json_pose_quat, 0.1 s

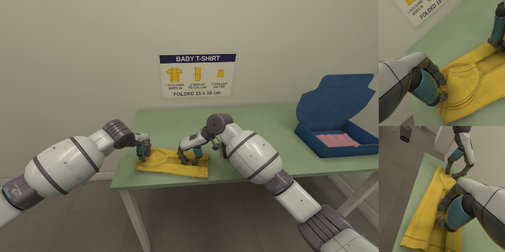R 766 -56 802, -1 0 -100, 32 95 0, 18, tips 21 39 153, 30 77 154, 6 77 154. L 823 159 802, 0 1 -100, -98 21 0, 17, tips 21 -39 153, 30 -76 155, 6 -77 155. Base. Head -5 35. Camera 232 -8 1382, 82 -7 -57, -9 -100 0
{"right": {"position": [0.766, -0.056, 0.802], "rotation": [0.003, -0.160, -0.987, 0.000], "gripper": 0.018, "thumb": [0.021, 0.039, 0.153], "index": [0.030, 0.077, 0.154], "middle": [0.006, 0.077, 0.154]}, "left": {"position": [0.823, 0.159, 0.802], "rotation": [0.002, -0.627, 0.779, 0.002], "gripper": 0.017, "thumb": [0.021, -0.039, 0.153], "index": [0.030, -0.076, 0.155], "middle": [0.006, -0.077, 0.155]}, "base": [0.000, 0.000, 0.000], "head": [-0.088, 0.609]}

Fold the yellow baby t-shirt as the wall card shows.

{"right": {"position": [0.764, -0.057, 0.801], "rotation": [0.003, -0.168, -0.986, 0.000], "thumb": [0.022, 0.039, 0.153]}, "left": {"position": [0.825, 0.158, 0.800], "rotation": [0.002, -0.620, 0.784, 0.002], "gripper": 0.018, "index": [0.030, -0.077, 0.155]}}
